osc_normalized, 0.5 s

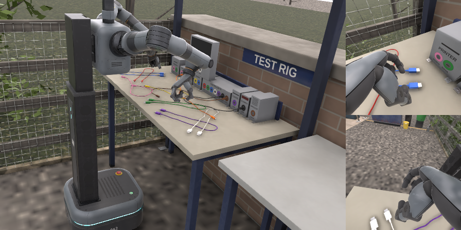R 279 -439 991, 4 -47 -88, -97 19 -14, 18, tips 17 22 108, 26 70 109, 6 44 75, -13 40 67. L 544 380 906, 46 -15 -88, -10 -99 11, 16, tips 17 -23 108, 26 -69 109, 6 -44 75, -13 -40 66. Base. Camera -474 -1673 1568, 45 79 -41, 88 -47 7

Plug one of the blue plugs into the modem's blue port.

[0.000, 0.000, 0.000, 0.000, 0.000, 0.000, 0.61, 0.000, 0.000, 0.000, 0.000, 0.000, 0.000, 0.000, 0.000, 0.000, 0.000, 0.000, 0.000, 0.025, 0.058, -0.220, -0.017, 0.003, -0.073, 0.65, 0.000, 0.000, 0.000, 0.000, 0.000, 0.000, 0.000, 0.000, 0.000, 0.000, 0.000, 0.000, 0.000, 0.000, 0.000]
